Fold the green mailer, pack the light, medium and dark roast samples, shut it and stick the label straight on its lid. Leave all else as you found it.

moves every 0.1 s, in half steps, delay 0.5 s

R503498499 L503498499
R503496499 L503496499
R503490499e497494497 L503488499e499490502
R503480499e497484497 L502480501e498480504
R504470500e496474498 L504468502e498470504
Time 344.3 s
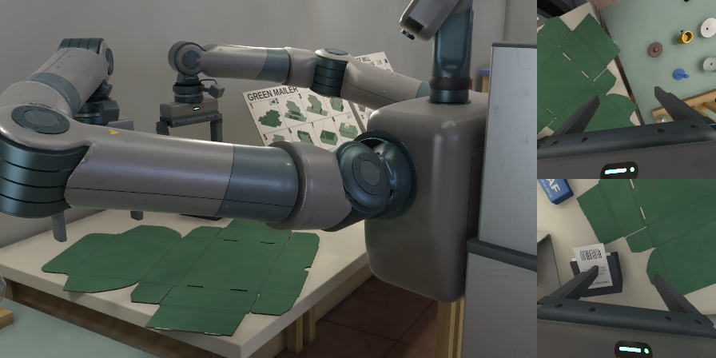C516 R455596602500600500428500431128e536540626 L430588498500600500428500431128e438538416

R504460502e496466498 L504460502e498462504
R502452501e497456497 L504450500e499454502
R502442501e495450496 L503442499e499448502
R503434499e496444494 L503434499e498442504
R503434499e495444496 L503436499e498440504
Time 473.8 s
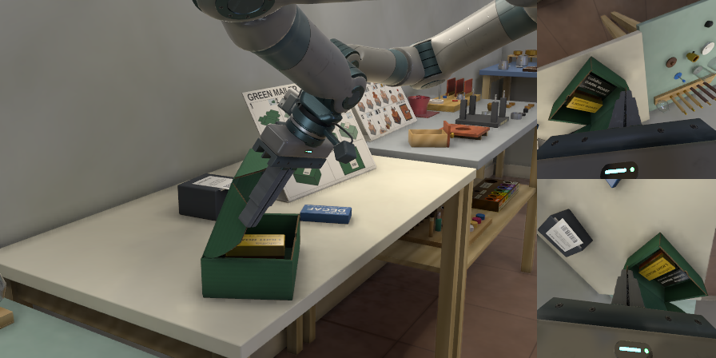C516 R496585567446584495541521411002e592537631 L489585496449585516440478423002e494489417

R495514482487540518500 L485512519518476515500
R508524488497522531500e537548482 L502522510514488528500
R519534493503510541500 L514534502511496540500
R524542495507502547500 L522540499510500546500
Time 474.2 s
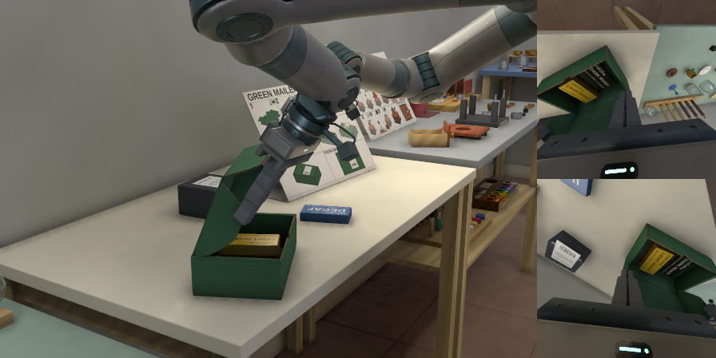C516 R495586563445583504507509401002e588545622 L486586502447584512464491407002e493495422

R523544497509500548500 L523542497509500548500e519600546
R520542496508500545500 L519540497510500546500e524600539
R515534496508500536500 L514534498508500536500e526588525
R512524499508498526500 L510522498506502527500e525570507
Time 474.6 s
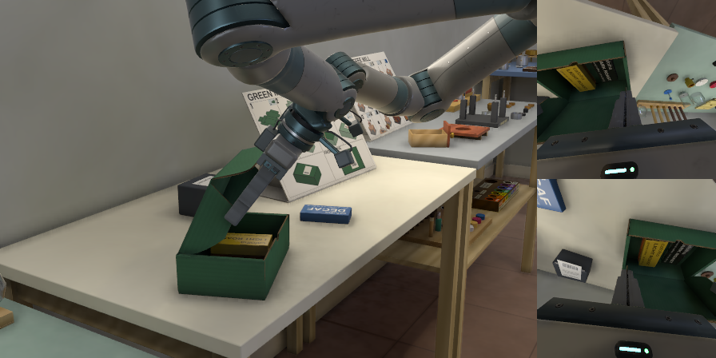C516 R493588560439578513479500402002e589554614 L483588506439578512481500402002e493502427

R507514499507498514500 L508512497502502516500e518544499
R505506498504498506500
hold
R503500499
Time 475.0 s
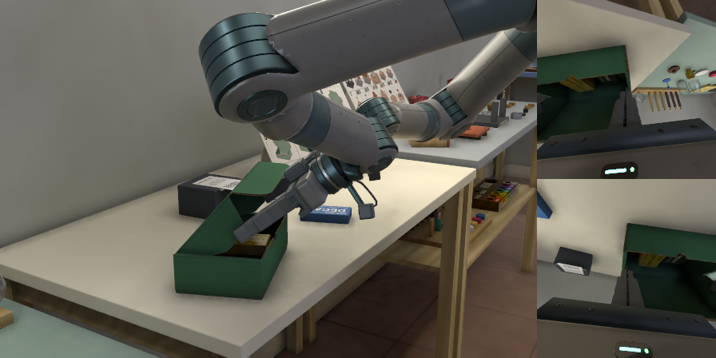C516 R497596559420557517478499402002e603564614 L486596506420558516481501402002e496519433

hold
hold
R503498499500500500540
R503498499500500500540
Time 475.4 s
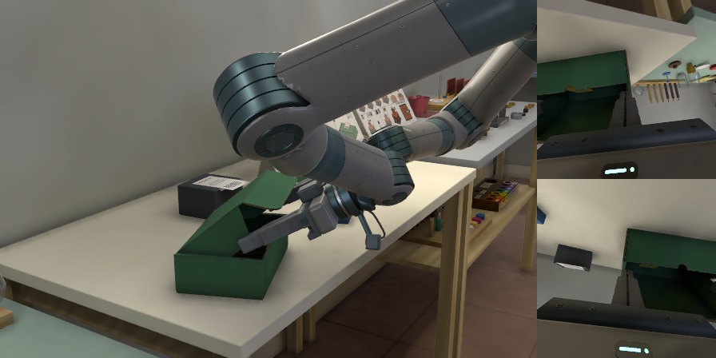C516 R498599559414547518480500402002e609568613 L487599505414548518480500402002e499528434

R503498499500500500540
R500498500500500500518
hold
hold
R514490498
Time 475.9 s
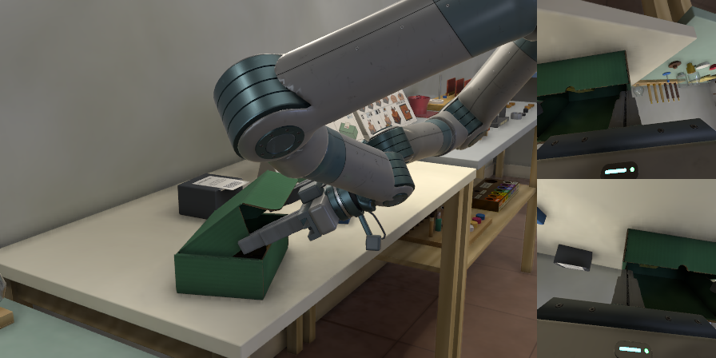C516 R498599559414547518480500402013e610568613 L487599505414548518480500402002e499528434

R536480492
R563466487e526504512
R586454484e534504513
R598442478503498499500e530500516
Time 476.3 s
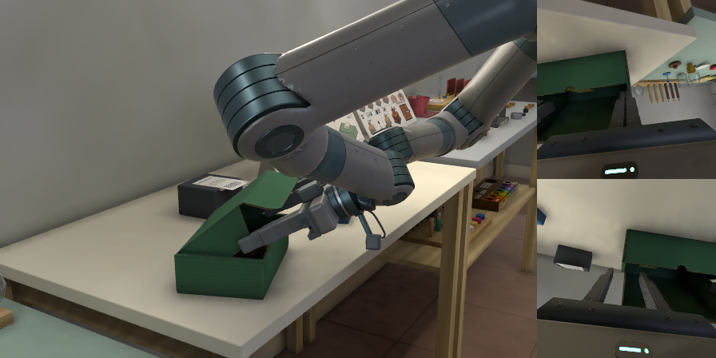C516 R498599559414547518480500402060e610568613 L487599505414548518480500402002e499528434

R597436474505490494500e520492520
R572436467512476483500e486470531
R536446464518458469500e445438545
R505454459524444461500e411408552
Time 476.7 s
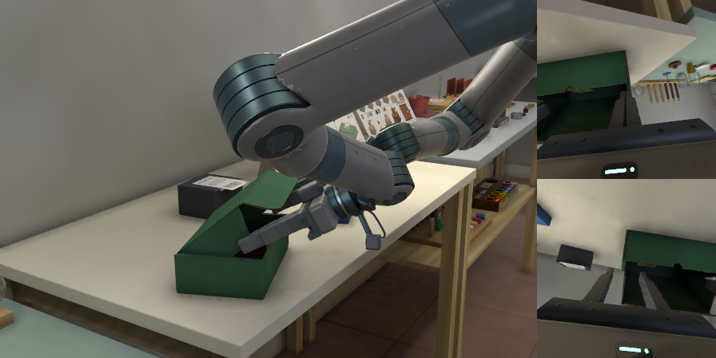C516 R501597558414547518480500402060e612569613 L487599505414548518480500402002e499528434

R492460459527438455500
R490460458528434451500
R490460458528432451500
R487464461528432451500
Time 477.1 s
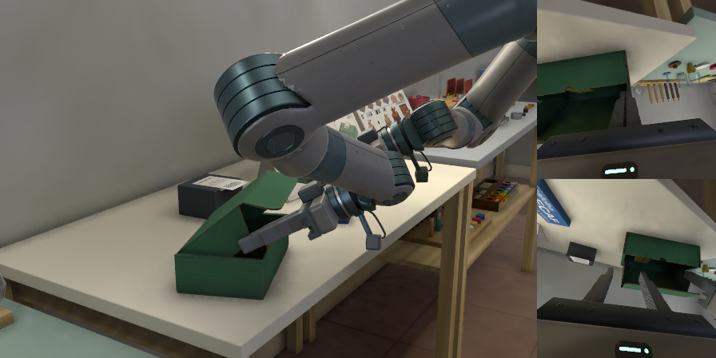C516 R518587553415550514485503401060e616567617 L487599505414548518480500402002e499528434

R479472464528434451500
R466482469528434451500
R452494476527434451500
R441504480527434451500
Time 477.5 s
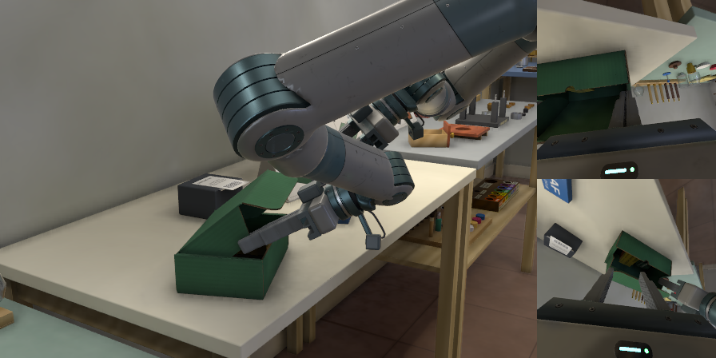C516 R518580547428569496522517404060e600551625 L487599506414548518480500402002e499528434

R436510482527434451500
R435514484528436453500
R436518486526440457500
R449526490521452468500
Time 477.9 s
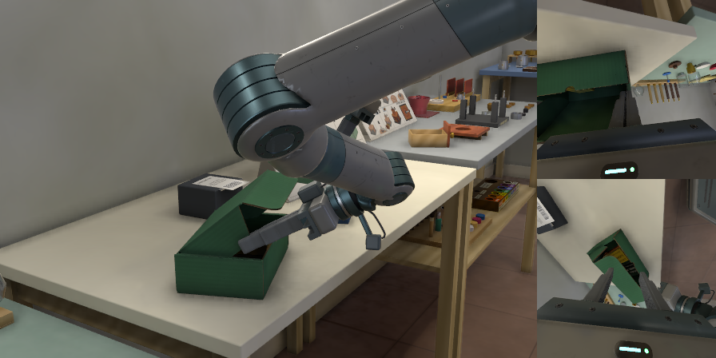C516 R514576541454588487562521424060e580531625 L487599506414548518480500402002e499528434

R469538495514468484500
R487538501508484497500
hold
R503510503
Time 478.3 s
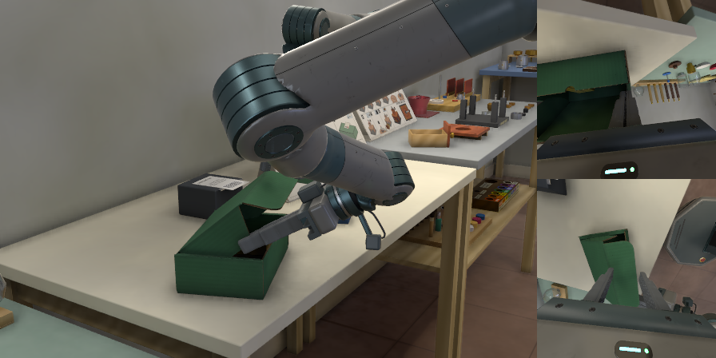C516 R503577538487599490590508457060e562517613 L487599505414548518480500402002e499528434

hold
hold
L502496501502500501512
hold
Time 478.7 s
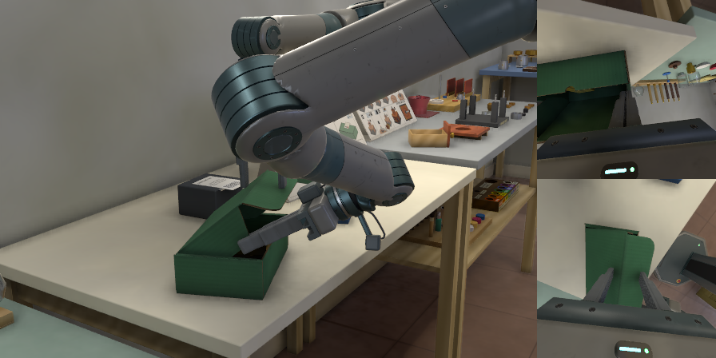C516 R496583536503600499598497479060e553514599 L487599505414548518480500402002e499528434

hold
hold
L514492498e506510492
L536480492e513526482
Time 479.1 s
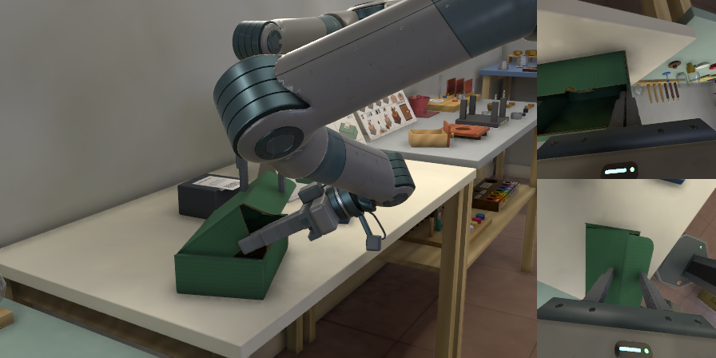C516 R496584536502600500598498480060e553514599 L487599505414548518480500402002e499528434

L545472472498500499500e512522464
L533472440500502496500e516510420
L496478435502504481500e509470383
L460486458503508460500
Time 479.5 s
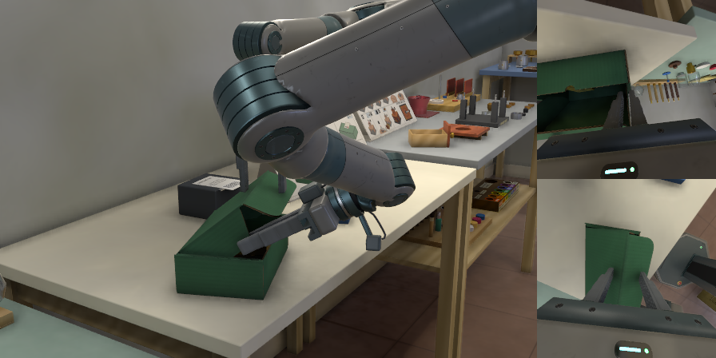C516 R496584536502600500598498480060e553514599 L487599505414547518480501402014e499528434

L436490491505512441500
L428490514508514429500
L432486520509512427500e492368426
L438482520511512432500e493380453
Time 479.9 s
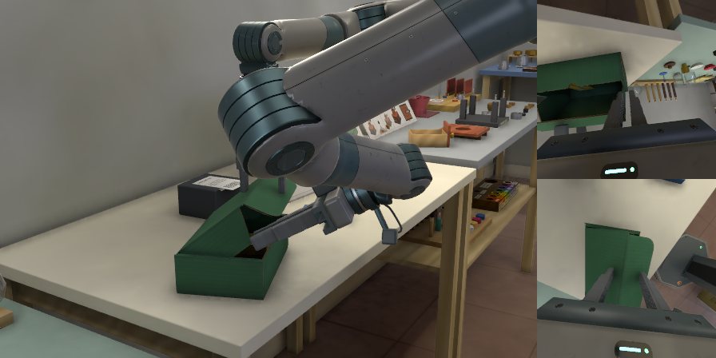C516 R496584536502600499598498480060e553515599 L493595499415549518479501402014e501531428

L443482520511510437500e492400479
L449484521508510442500
L453484522509510447500
L454484523507508450500e488478527
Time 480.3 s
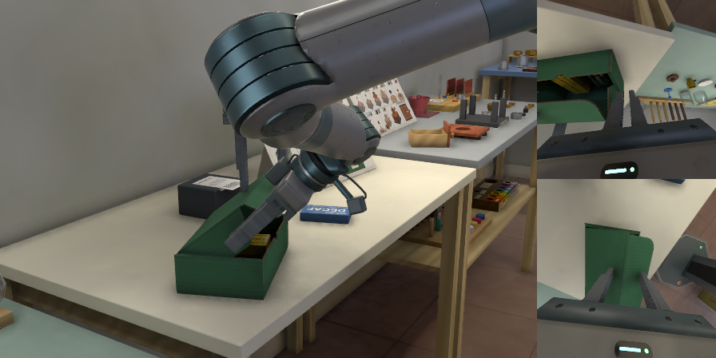C516 R496585536502600500598498480060e553515599 L483595496433571523475508403014e501516407

L450492539507508450500e486528546
L449502560508508449500e480558579
L459518587506508457500e474562611
L471532608506506472500e475556629
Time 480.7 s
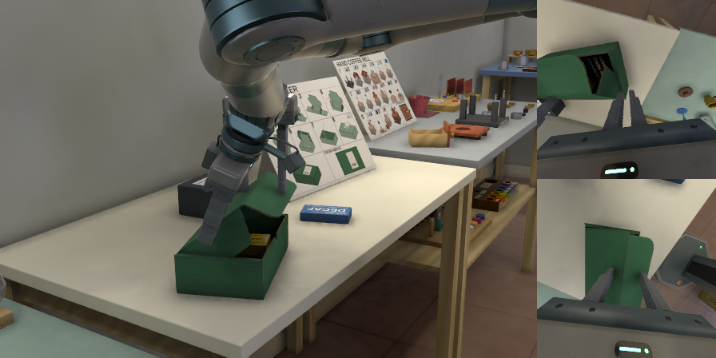C516 R496585536502600500598498480060e553515599 L471592499470590531476524406014e499498401

L483544622
L488550624
L494552620500500500500
L502556613
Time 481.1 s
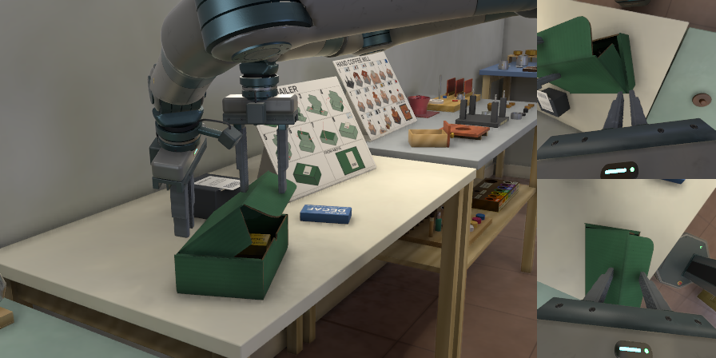C516 R496585536502600500598498480060e553515599 L462592507499594535480534408014e497498408

L515552594
L529544568e509528572
L530528540
L522514519
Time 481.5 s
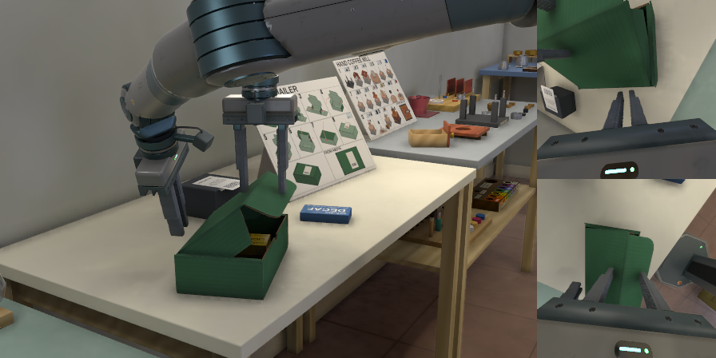C516 R496585536502600500598498480060e553515599 L458598524508593537481538409014e493507430

hold
hold
hold
hold
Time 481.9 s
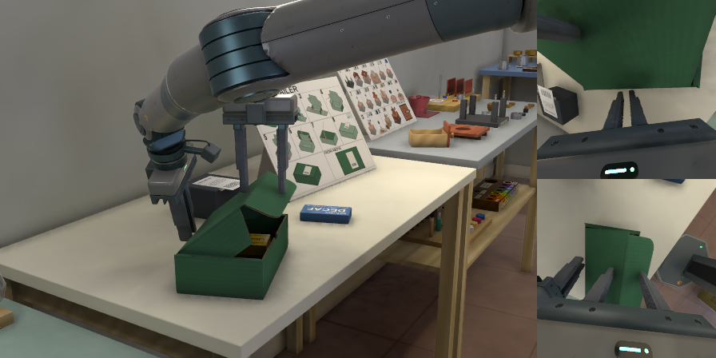C516 R496585536502600499598498480060e553515599 L460608542509593536481537409014e495514448

L503498499
hold
L503496497
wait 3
R502506501505500518500
R502514501507500534500
